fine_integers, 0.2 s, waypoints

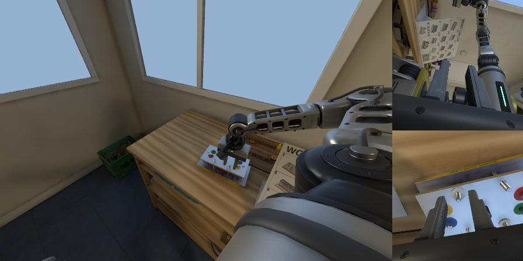R 282 -409 882, 2 -6 -100, 96 29 0, 32. L 302 102 1000, -32 -95 0, -1 0 100, 25. Base. Camera 105 -58 1326, 60 -54 -59, -67 -75 0
28169,-40946,88192,18350,24842,-549,3162,30212,10228,99965,15539,-2582,-2469,2475,0,0,0

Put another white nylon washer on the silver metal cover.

28222,-40929,90749,18511,24803,-514,3162,30148,10228,99976,15497,-2564,-2468,2475,4,2,-5
